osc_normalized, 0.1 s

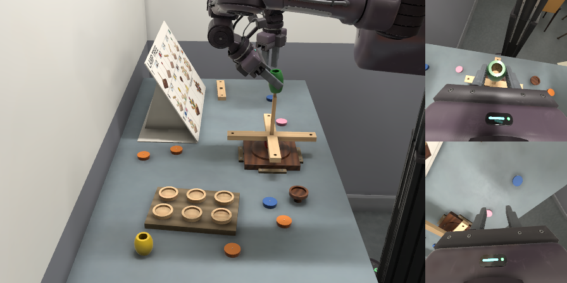R 396 -300 171, 0 0 -100, -42 -91 0, 43. L 331 -9 246, -70 -26 -67, -34 94 -1, 40. Base. Camera 166 1192 764, 24 -83 -51, -96 -28 1

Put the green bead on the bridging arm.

[0.000, 0.000, 0.000, 0.000, 0.000, 0.000, 0.21, -0.001, 0.000, -0.035, 0.000, 0.000, 0.000, 0.45, 0.000, 0.000, 0.000]
